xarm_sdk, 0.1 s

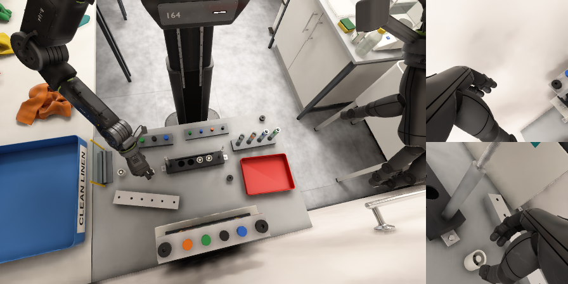R 378 -249 66, 2 1 -100, 94 34 2, 35, tips 13 15 104, 20 63 105, 6 64 105, -9 34 55, -18 33 50. L 547 156 595, 0 0 -100, -100 0 0, 81, tips 13 10 103, 18 -89 104, 3 -90 105, -11 -90 102, -24 -88 86. Base. Camera 591 -86 829, -34 14 -93, 20 98 8
right.set_servo_cartesian([378.3, -248.9, 65.6, 178.6, -0.3, 109.9])
right.set_gripper_position(372)
right.move_thumb(12.7, 15.3, 104.3)
right.move_index(20.1, 62.7, 105.3)
right.move_middle(5.7, 63.5, 105.1)
right.move_ring(-8.5, 34.2, 55.1)
right.move_little(-18.2, 32.8, 50.2)
left.set_servo_cartesian([547.0, 155.8, 595.1, 179.9, 0.0, -90.0])
left.set_gripper_position(850)
left.move_thumb(12.6, 10.3, 103.3)
left.move_index(17.7, -89.0, 104.3)
left.move_middle(3.3, -89.5, 105.2)
left.move_ring(-10.5, -90.1, 102.1)
left.move_little(-23.7, -87.9, 85.7)
base.move(0.0, 0.0, 0.0)

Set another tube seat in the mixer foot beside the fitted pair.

right.set_servo_cartesian([378.2, -247.6, 41.7, 178.6, -0.3, 109.9])
right.set_gripper_position(279)
right.move_thumb(12.6, 20.3, 103.8)
right.move_index(19.6, 60.4, 104.7)
right.move_middle(5.2, 62.1, 104.6)
right.move_ring(-8.7, 34.2, 54.2)
right.move_little(-18.0, 32.7, 50.3)
left.set_servo_cartesian([547.1, 155.7, 595.1, 180.0, 0.0, -90.0])
base.move(0.1, 0.0, 0.0)
